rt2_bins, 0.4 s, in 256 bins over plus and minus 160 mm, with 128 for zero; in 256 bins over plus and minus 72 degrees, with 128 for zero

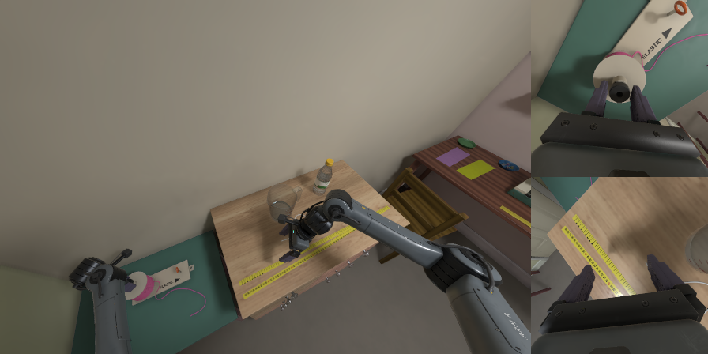R 459 -120 290, 0 46 -89, 97 -22 -11, 94. L 461 522 143, 0 0 -100, -69 -72 0, 41. Base. Camera 236 -13 978, 64 -11 -76, -16 -99 0

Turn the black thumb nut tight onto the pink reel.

0 128 128 128 128 128 128 0 128 128 128 128 128 214 144 128 128 128
